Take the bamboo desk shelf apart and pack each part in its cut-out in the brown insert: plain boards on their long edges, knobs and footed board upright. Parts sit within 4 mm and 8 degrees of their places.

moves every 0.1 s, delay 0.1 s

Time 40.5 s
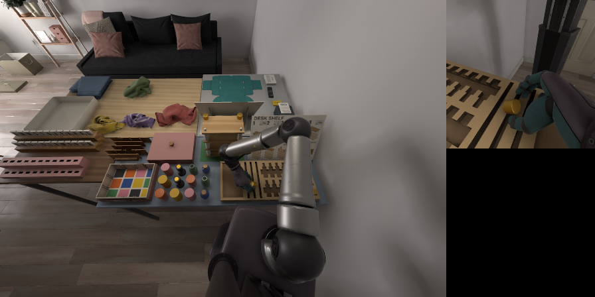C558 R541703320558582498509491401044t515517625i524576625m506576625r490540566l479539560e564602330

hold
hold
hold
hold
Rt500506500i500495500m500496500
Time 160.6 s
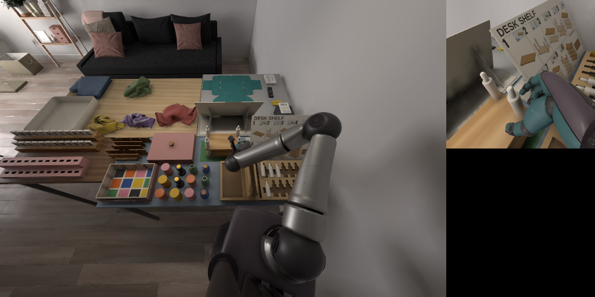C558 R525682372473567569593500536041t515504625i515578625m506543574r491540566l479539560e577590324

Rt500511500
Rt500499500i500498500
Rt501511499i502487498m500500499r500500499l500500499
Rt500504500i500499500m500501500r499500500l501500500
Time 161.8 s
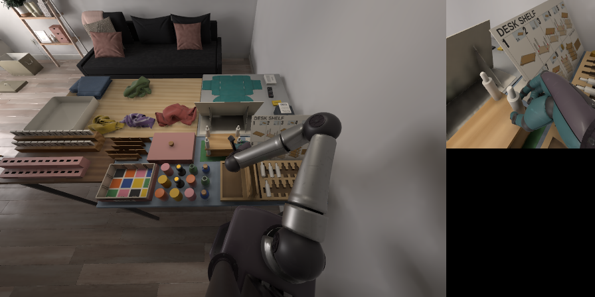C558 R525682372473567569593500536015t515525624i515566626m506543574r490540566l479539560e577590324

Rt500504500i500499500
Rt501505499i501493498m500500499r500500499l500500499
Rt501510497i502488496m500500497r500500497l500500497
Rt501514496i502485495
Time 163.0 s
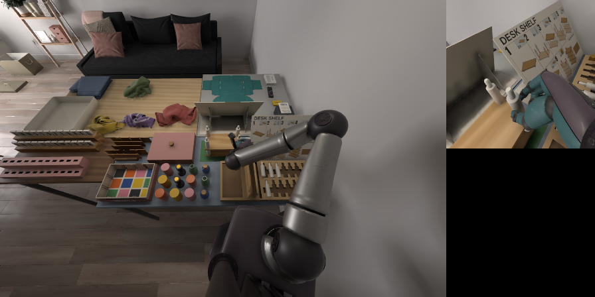C558 R525675372473567569593500536009t515529624i515562625m506544567r491540559l479540554e579585321

R522457490482503498500m500500497l500501498e523455463
R527473488478503497500e522465465
R529488487476503497500m500501498r499501499e520477472
R530501487475503497500
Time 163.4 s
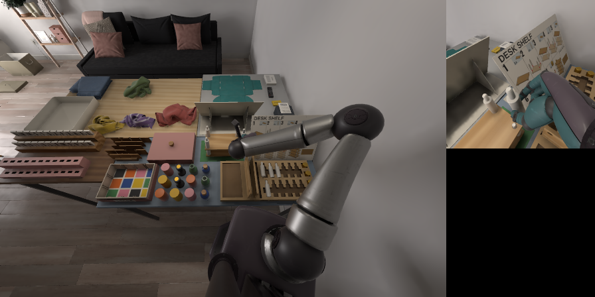C558 R531662370477578558594503533009t515529624i515562625m507544564r491541557l479541552e585571311

R530509486474503497500r499501499l500501499
R530514483474503497500
R530517480474503497500
R531519476474504497500r500502500
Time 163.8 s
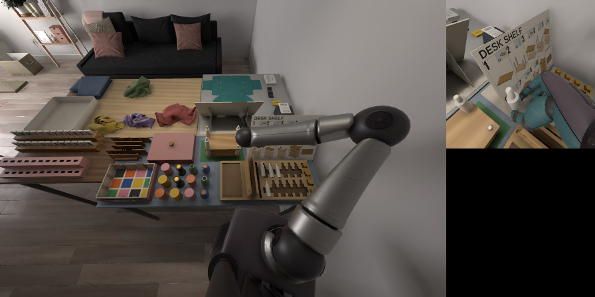C558 R540664365482592534596508528010t515529624i515562625m507545563r490542556l478542551e590568305

R531521473474504497500
R530522469474504497500e513514501
R530524465474503496500
R530526461474503496500
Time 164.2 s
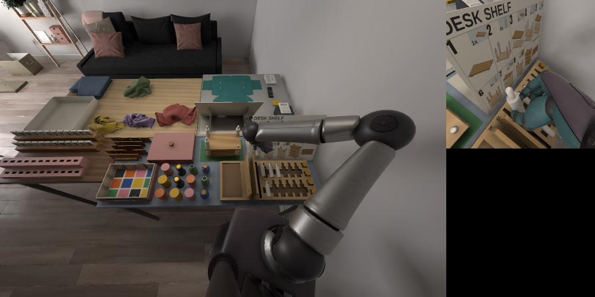C558 R550671356486599507597512521010t515529624i515562625m507545563r490543556l478542551e594570304

R530527457474503496500
R529528453474504497500
R529530450474504497500
R529532447474504497500
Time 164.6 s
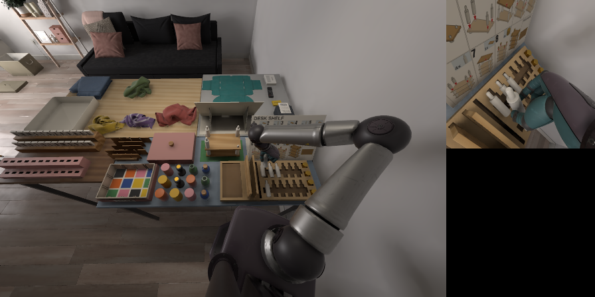C558 R560680342490597480598513514010t515529624i515562625m507545563r490543556l478542551e598575305

R529535446474503496500
R527538448475503496500e512534508
R525541452477503497500
R520540462482502498500
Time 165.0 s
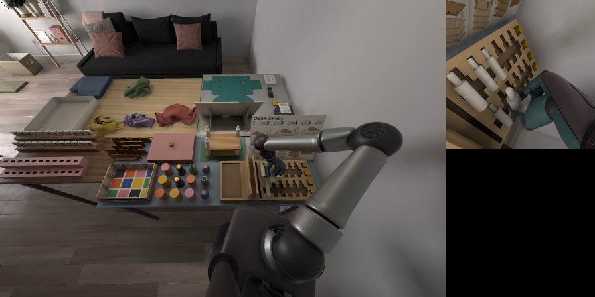C558 R569691325493588453599512507010t515529624i515562625m507545563r490543556l478542551e601583307

R514536474488501498500
R507527485
R503516492
hold
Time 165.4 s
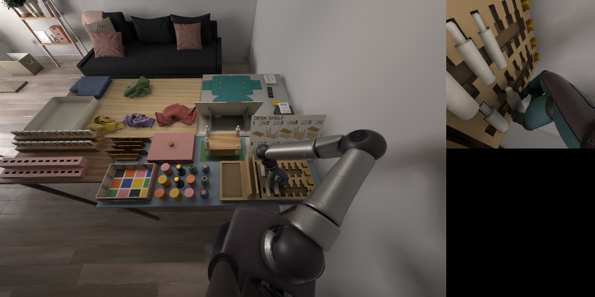C558 R575702315493579440599511503010t515529624i515562625m507545563r490543556l478542551e603594310

hold
hold
hold
R500500499500501500500
R501501499500502500500
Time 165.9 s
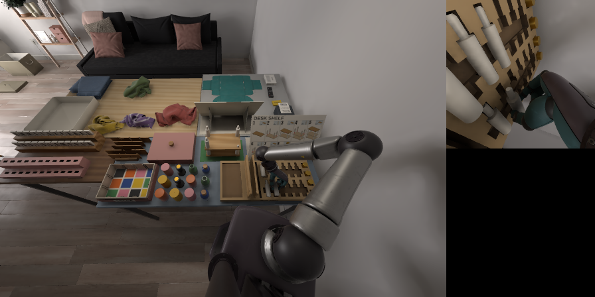C558 R575704314494579439599510503010t515529624i515562625m507545563r490543556l478542551e603595310

R502502499500503500500
R502503499
R501504498
R500505498
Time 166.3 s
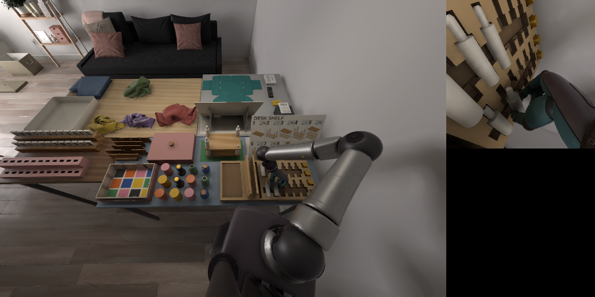C558 R575705314492579439599510501010t515529624i515562625m507545563r490543556l478542551e604596310

R500505497500501500500
R500505498498501500500
R500506499497500500500
R500507500495500500500
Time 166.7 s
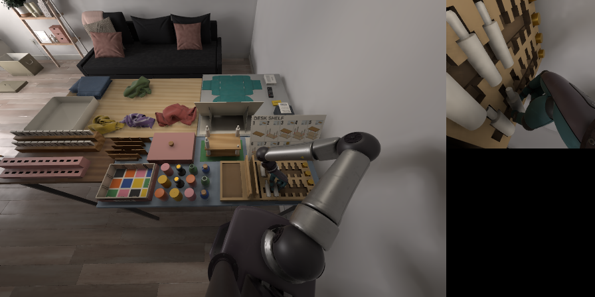C558 R575707313492578438599510500010t515529624i515562625m507545563r490543556l478542551e604597311

R500508500494500500500
R500507500495500500500
hold
hold
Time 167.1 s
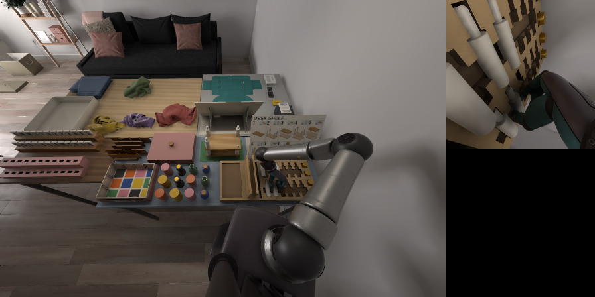C558 R575709313492575434599510499010t515529624i515562625m507545563r490543556l478542551e602601313

hold
hold
Rt501509498i501491498
Rt500501500i500499500
Rt500498500i500502500
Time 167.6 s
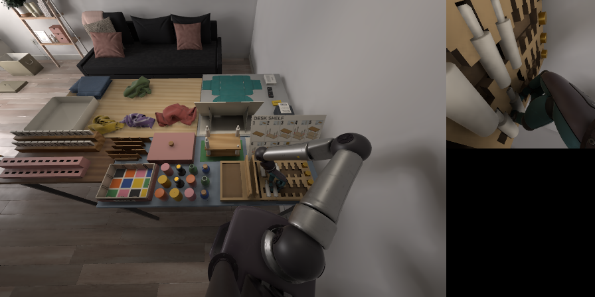C558 R575709313492574434599510499010t515529624i515563626m507545563r490543556l478542551e602601313

Rt500496500i500503500
hold
hold
Rt500501500i500502500m500499504r500498503l500499503
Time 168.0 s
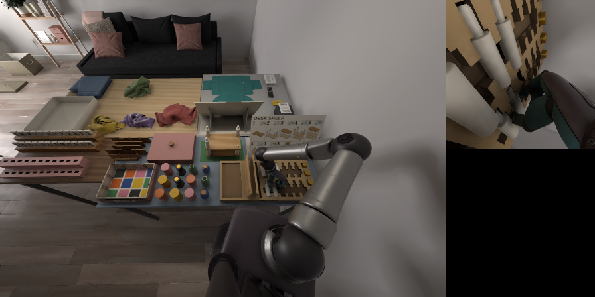C558 R575709313492574434599510499015t515525624i515566626m507545563r490543556l478542551e602601313

Rt500501500m500499505
R501496501r500498503l500499503
R501487504m500500505r500498503l501499504
R500474510501500501500m500500505r500498503l501499504
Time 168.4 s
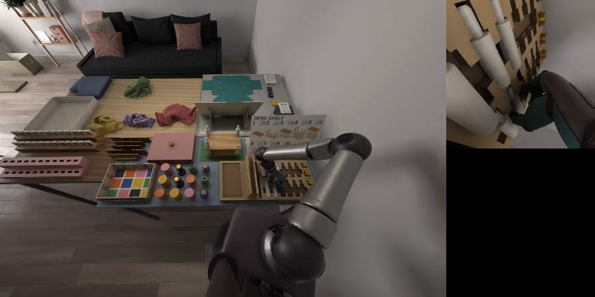C558 R575709314492574434599510499015t515526624i515568626m507544568r490541559l478541554e602601313

R497461517503500501500m500500505r500498503l501499504
R492451525506499502500m500500502r500500502
R483448531511498504500m500500502r500500502l500500502e497462488
R475450535516496505500r500500502e496463488
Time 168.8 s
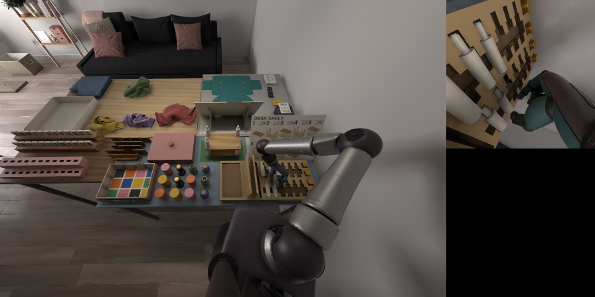C558 R574697320491577437599512500015t515526624i515568626m507543572r490539563l479539558e602593311

R468458536520496507500r500500502l500500501
R464466535522495507500
R462475533523496508500r500501501
R461481531524495508500r500501501
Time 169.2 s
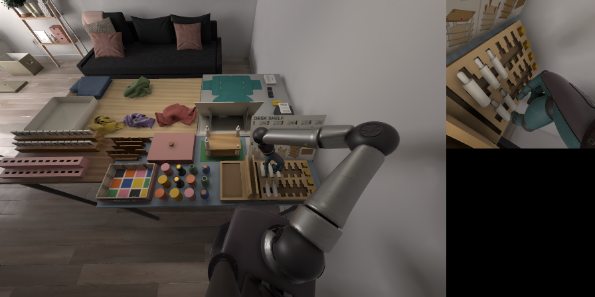C558 R564684332488588454598518508015t515526624i515568626m507543574r490539565l478539559e600582308

R461485529524495508500
R461488527524495508500
R461490525524496508500e494493500
R460492523524496508500e494495502
